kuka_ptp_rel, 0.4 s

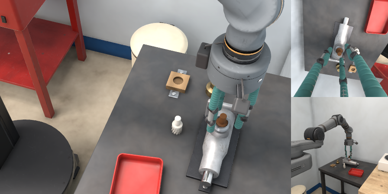R joints 15 -18 62 63 -18 65 -161, 690 -13 108, 0 0 -100, -55 -84 1, 52. Torso joints 826. Camera 687 -506 792, -19 57 -80, 95 31 0

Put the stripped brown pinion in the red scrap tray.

PTP_REL {A1 0.04, A2 0.00, A3 -0.01, A4 0.02, A5 0.02, A6 -0.02, A7 -0.06}
GRIP(11.6)
